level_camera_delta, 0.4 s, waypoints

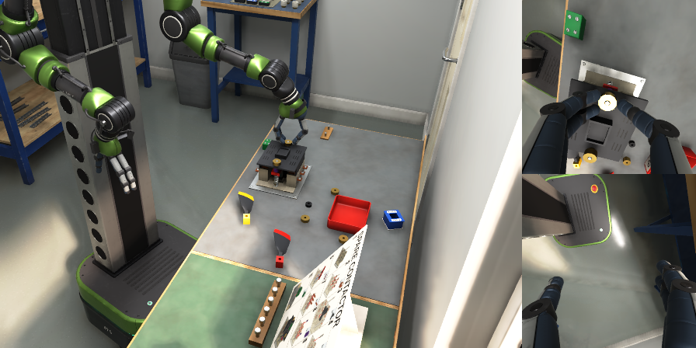R -407 843 1144, 3 100 -4, 77 -4 -64, 126, tips 0 -75 146, 12 74 147, -12 74 147. L 112 866 1407, -5 100 1, 99 5 -15, 23, tips 0 20 146, 12 -20 147, -12 -20 147. Base. Camera 1732, 1 58 81, 100 -2 0

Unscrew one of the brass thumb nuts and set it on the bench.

R500500500500500500500i500500500m500500500 L500506500500500500479t500483493i500513496m500513496 B500500500
